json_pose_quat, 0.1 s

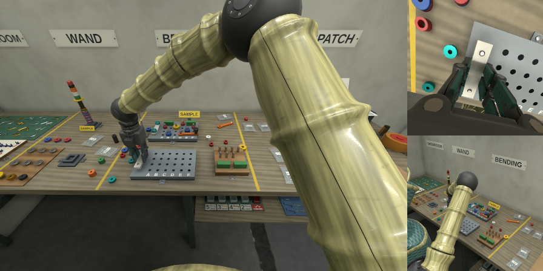R 590 348 839, 0 0 -100, 11 -99 0, 25. Base. Head 7 37. Camera 137 11 1322, 79 10 -60, 12 -99 0
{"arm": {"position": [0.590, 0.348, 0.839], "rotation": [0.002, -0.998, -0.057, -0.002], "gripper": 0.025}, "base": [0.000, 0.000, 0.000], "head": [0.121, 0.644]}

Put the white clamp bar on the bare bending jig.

{"arm": {"position": [0.590, 0.348, 0.834], "gripper": 0.002}}
